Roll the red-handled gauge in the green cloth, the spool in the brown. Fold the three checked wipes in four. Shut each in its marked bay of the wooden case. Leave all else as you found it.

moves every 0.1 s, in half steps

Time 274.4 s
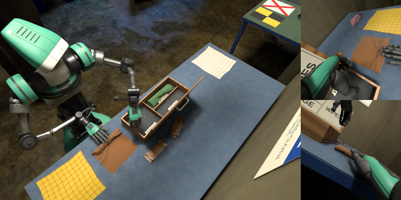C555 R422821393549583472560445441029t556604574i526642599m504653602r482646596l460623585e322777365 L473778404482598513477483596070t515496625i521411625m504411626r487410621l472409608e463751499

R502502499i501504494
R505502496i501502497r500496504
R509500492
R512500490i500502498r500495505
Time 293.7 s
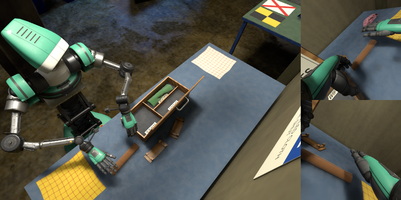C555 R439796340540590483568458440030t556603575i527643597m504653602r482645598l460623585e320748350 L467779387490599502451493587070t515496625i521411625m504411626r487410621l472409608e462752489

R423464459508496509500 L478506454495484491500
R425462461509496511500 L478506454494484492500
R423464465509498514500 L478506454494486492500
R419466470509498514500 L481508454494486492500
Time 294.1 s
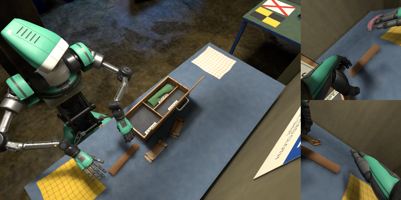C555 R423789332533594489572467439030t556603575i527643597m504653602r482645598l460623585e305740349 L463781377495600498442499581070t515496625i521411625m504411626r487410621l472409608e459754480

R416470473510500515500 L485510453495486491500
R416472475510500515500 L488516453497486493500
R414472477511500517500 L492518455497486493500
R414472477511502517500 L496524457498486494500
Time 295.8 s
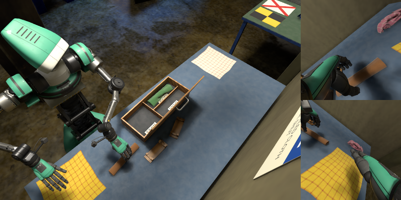C555 R377774320506600507576500435030t556603575i527643597m504653602r482645598l460623585e275729359 L461793352508599494424510565070t515496625i521411625m504411626r487410621l472409608e446756456

Rt522468520i497484515m500487511r501494506l500499502
Rt514438538i496475521m500476518r503486513l503496506
Rt481414545i495468521m500462519r504473519l507489512
Rt442412531i497477513m500467512r504475516l509488512
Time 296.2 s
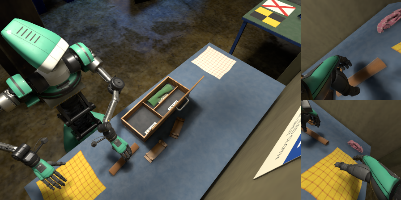C555 R377774320506600507576500435069t564534618i522615620m504622622r485625614l465616593e275729359 L461793352508599494424510565070t515496625i521411625m504411626r487410621l472409608e446756456

Rt449442514i498486507m500477506l508486511
Rt465468499r502486505
Rr501491503l502495503
Rt493495498m500499500l501498502
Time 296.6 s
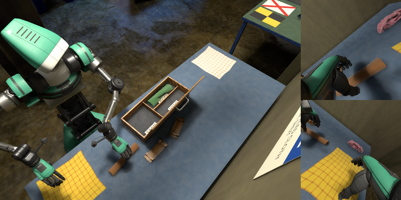C555 R377774320506600507576500435096t518489623i521606624m504607626r488608621l471605601e275729359 L461793352508599494424510565070t515496625i521411625m504411626r487410621l472409608e446756456

hold
hold
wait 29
L502502499
L502506499
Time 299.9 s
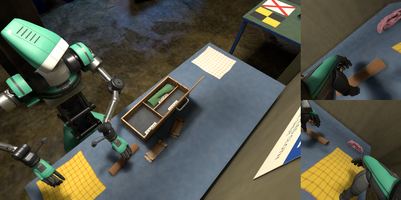C555 R377774320506600507576500435096t515488623i521606624m504606625r488607622l471604602e275729359 L461793352508599494424510565070t515496625i521411625m504411626r487410621l472409608e446756456

L502510499501500502500
L502514499503498503500
L503520497503498503500
L503524497504500505500
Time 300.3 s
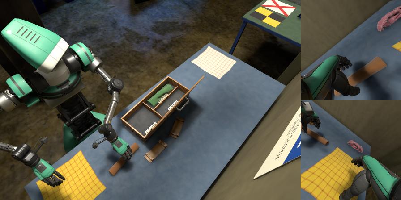C555 R377774320506600507576500435096t515488623i521606624m504606625r488607622l471604602e275729359 L462796352506600495424508564070t515496625i521411625m504411626r487410621l472409608e445757455

L504524499504500505500
L504524499504500505500e496498495
L503524497
L502524499501500502500
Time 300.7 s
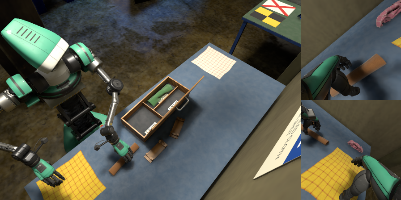C555 R377774320506600507576500435096t515488623i521606624m504606625r488607622l471604602e275729359 L463801351503600498424504565070t515496625i521411625m504411626r487410621l472409608e444757454

L500524500
L500524500
L500522500
L501518502
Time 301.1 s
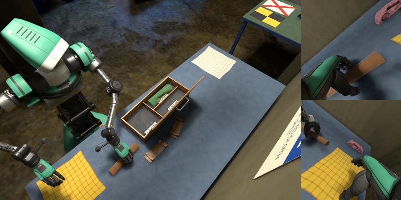C555 R377774320506600507576500435096t515488623i521606624m504606625r488607622l471604602e275729359 L462806351503600498424503564070t515496625i521411625m504411626r487410621l472409608e443758454

L500512500
L500508500
hold
hold
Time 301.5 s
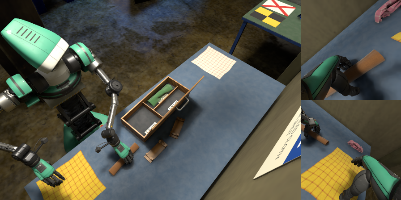C555 R377774320506600507576500435096t515488623i521606624m504606625r488607622l471604602e275729359 L463808351503600498424504564070t515496625i521411625m504411626r487410621l472409608e442759454

hold
Lt500497500i500504500m500504500r500504500l500508501
Lt500496500i500505500m500505500r500505500l500509501
Li500505500r500505500
Lt500497500i500505500m500505500r500505500l500506500
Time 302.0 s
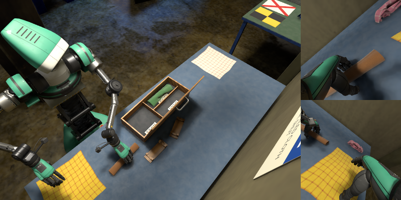C555 R377774320506600507576500435096t515488623i521606624m504606625r488607622l471604602e275729359 L463808351503600498424504564062t515493625i521416625m504415626r487415621l473418609e442759454

Lt500497500i500505500m500505500r500505500l500506500
Lt500497500i500505500m500505500r500505500l500506500
Lt500496500i500505500m500505500r500505500l500506500
Lt500496500i500505500m500506500r500505500l500506500
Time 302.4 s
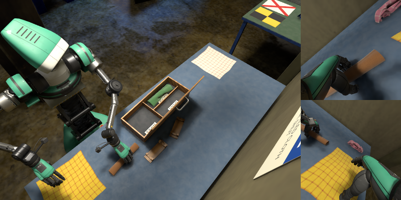C555 R377774320506600507576500435096t515488623i521606624m504606625r488607622l471604602e275729359 L463808351503600498424504564052t515489625i521422625m504422626r487421622l473425609e442759454

Lt500496500i500505500m500506500r500505500l500506500
Lt500496500i500505500m500506500r500505500l500505500
Lt500495500i500505500m499506500r500505500l500505500
Lt500495500i500505500m499506500r500505500l500505500
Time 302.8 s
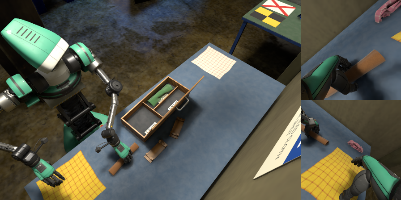C555 R377774320506600507576500435096t515488623i521606624m504606625r488607622l471604602e275729359 L463808351503600498424504564041t515484625i521428625m504429626r487427622l473432609e442759454

Lt500494500i500505500m500506500r500505500l500505500
Lt500494500i500505500m500506500r500505500l500505500
Lt500494500i500505500m500506500r500505500l500505500
Lt500494500i500506500m500506500r500505500l500505500
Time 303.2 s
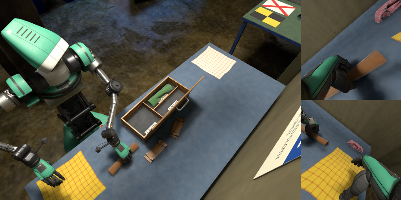C555 R377774320506600507576500435096t515488623i521606624m504606625r488607622l471604602e275729359 L463808351503600498424504564028t515478625i521434626m504436626r487433622l473438609e442759454

Lt500494500i500506500m500506500r500505500l500505500
Lt500493500i500506500m500507500r500505500l500505500
Lt500496499i500507499m500508499r500505500l500505500
Li500508499m500508498r500506500l500506500
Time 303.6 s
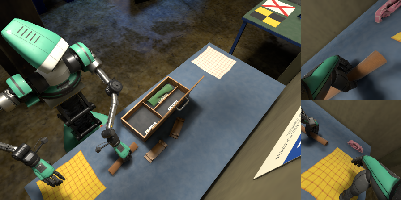C555 R377774320506600507576500435096t515488623i521606624m504606625r488607622l471604602e275729359 L463808351503600498424504565026t515480626i521437626m504440627r487438622l472442609e442759454

Li500508499m500504498r500506500l500506500
Li500508499r500506499l500506500
Lt501484497i500507498m501505498r500508499l501502499
Lt502469492i499513494m501509496
